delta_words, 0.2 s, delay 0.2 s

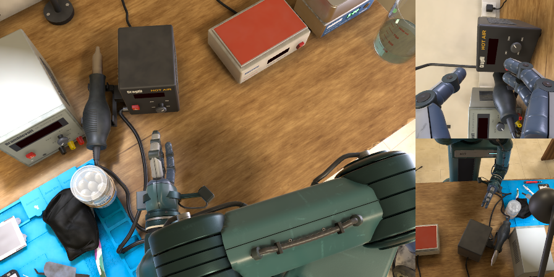R -80 685 220, -8 5 100, 12 99 -4, 43, tips 0 -29 122, 10 29 123, -10 28 123. Camera 808, 1 95 32, 100 -1 0

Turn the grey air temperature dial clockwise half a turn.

R up 8 near 5 tipaway 0 open 1t500500500i500500500m500500500
